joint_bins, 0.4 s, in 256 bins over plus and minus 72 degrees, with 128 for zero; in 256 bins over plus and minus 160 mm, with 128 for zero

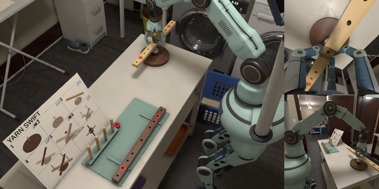R joints 28 45 76 4 53 -18, 523 -286 117, 0 0 -100, 98 -22 0, 38, tips 0 -34 147, 22 12 145, -19 12 146. Torso joints 295. Base. Camera 160 992 1182, 21 -62 -76, -95 -32 0

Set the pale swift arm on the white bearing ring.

129 130 126 131 129 125 41 128 128 128 128 128 128 128 128 128 128 128 128 128
